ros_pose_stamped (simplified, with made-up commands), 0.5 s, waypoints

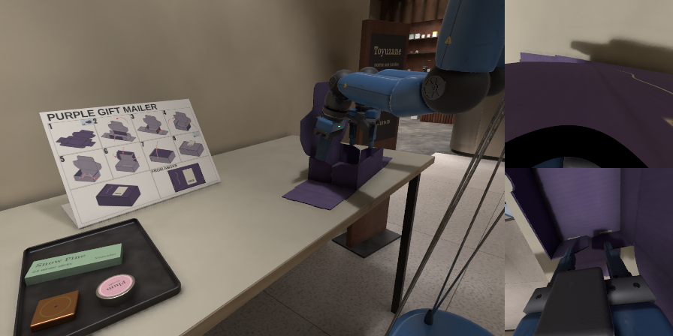R 450 -175 87, 1 0 -100, 99 10 1, 56. L 468 61 88, 26 2 -96, 9 -100 0, 0. Base. Camera -6 816 335, 69 -66 -31, -70 -71 -3
right_pose: {position: {x: 0.4502, y: -0.1751, z: 0.0865}, orientation: {x: 0.671, y: 0.742, z: 0.004, w: 0.006}}
right_gripper: {position: 0.0564}
left_pose: {position: {x: 0.4678, y: 0.0611, z: 0.0876}, orientation: {x: -0.990, y: -0.044, z: -0.134, w: 0.006}}
left_gripper: {position: 0.0000}
base: {forward: 0.0000, left: 0.0000, turn_left: 0.000}

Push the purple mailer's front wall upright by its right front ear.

right_pose: {position: {x: 0.4503, y: -0.1754, z: 0.0776}, orientation: {x: 0.671, y: 0.741, z: 0.005, w: 0.008}}
right_gripper: {position: 0.0565}
left_pose: {position: {x: 0.4588, y: 0.0795, z: 0.1073}, orientation: {x: -0.994, y: -0.044, z: -0.103, w: 0.005}}
left_gripper: {position: 0.0001}
